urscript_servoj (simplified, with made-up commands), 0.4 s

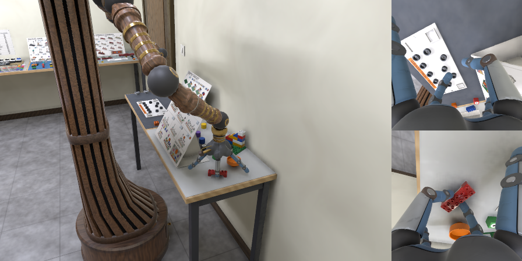R joints 84 60 -131 91 52 -55 -30, 449 -476 25, 0 0 -100, 49 87 0, 26, tips 0 -23 179, 140 0 163, 0 23 179, -144 0 159. L joints 81 75 -131 94 68 -52 -131, 484 551 119, 0 0 -100, 92 38 0, 40, tips 0 30 179, 146 0 157, 0 -30 178, -146 0 157. Torso joints 613. Base. Camera -114 -1546 864, 34 82 -45, 92 -38 0
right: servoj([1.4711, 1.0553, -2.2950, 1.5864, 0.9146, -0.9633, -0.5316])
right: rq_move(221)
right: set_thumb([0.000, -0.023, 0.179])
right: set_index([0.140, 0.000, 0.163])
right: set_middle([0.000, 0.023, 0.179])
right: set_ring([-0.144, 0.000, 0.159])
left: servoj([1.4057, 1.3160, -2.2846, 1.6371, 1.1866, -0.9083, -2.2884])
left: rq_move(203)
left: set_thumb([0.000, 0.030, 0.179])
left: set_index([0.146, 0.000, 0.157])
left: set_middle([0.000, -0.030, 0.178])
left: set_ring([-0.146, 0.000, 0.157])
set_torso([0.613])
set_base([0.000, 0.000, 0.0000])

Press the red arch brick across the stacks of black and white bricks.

right: servoj([1.4769, 1.0646, -2.2935, 1.6042, 0.9158, -0.9717, -0.5270])
right: rq_move(243)
right: set_thumb([0.000, 0.008, 0.157])
right: set_index([0.131, 0.000, 0.169])
right: set_middle([0.000, -0.019, 0.146])
right: set_ring([-0.132, 0.000, 0.168])
left: rq_move(202)
left: set_thumb([0.000, 0.030, 0.178])
left: set_index([0.145, 0.000, 0.158])
left: set_ring([-0.146, 0.000, 0.158])
set_base([0.000, 0.000, 0.0003])
